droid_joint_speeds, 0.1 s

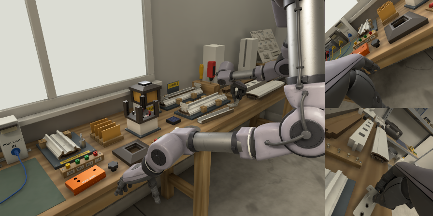R joints -2 20 77 -12 -95 121, 310 -523 781, 0 0 -100, -54 -84 0, 0, tips 15 41 125, 21 55 125, 5 52 125, -12 41 58, -27 38 54. L joints -19 14 95 13 -38 2, 356 355 745, 0 0 -100, -100 0 0, 96, tips 15 12 123, 26 -105 124, 5 -106 125, -16 -106 122, -40 -102 103. Torso joints 548. Base. Camera -19 795 1264, 50 -78 -37, -85 -53 -4

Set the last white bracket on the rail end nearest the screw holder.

[-0.11, 0.14, 0.54, 0.13, -0.44, -0.06, 1.00, 0.000, 0.000, 0.000, 0.000, 0.000, 0.000, 0.000, 0.000, 0.000, 0.000, 0.000, 0.000, 0.000, 0.000, 0.000, 0.00, 0.00, 0.00, 0.00, 0.00, 0.00, 0.00, 0.000, 0.000, 0.000, 0.000, 0.000, 0.000, 0.000, 0.000, 0.000, 0.000, 0.000, 0.000, 0.000, 0.000, 0.000, 0.000, 0.000, 0.000, 0.00]
